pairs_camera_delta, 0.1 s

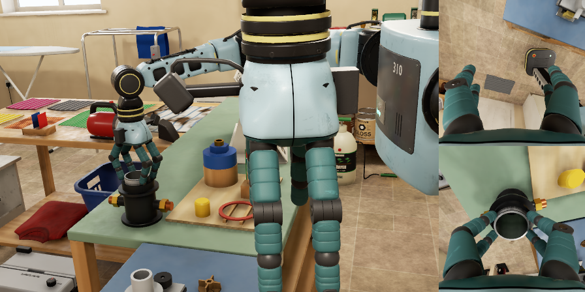R -193 66 1152, 5 95 32, 85 13 -52, 46, tips 19 -31 131, 19 31 131, -19 32 131, -19 -33 131. L 52 64 379, 5 94 33, 1 -33 94, 112, tips 19 66 131, 19 -66 131, -19 -66 131, -19 66 131. Base. Camera 548, -5 -94 -33

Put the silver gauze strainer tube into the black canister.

R: position x=+0 y=+1 z=+0 grip=+12 thumb thumb_x=+0 thumb_y=-5 thumb_z=+0 index index_x=+0 index_y=+6 index_z=+0 middle middle_x=+0 middle_y=+6 middle_z=+0 ring ring_x=+0 ring_y=-6 ring_z=+0 | L: position x=+0 y=+0 z=+0 rotation rx=+0.1 ry=+0.0 rz=+0.0 | base forward=+0 left=+0 turn_left=+0.0
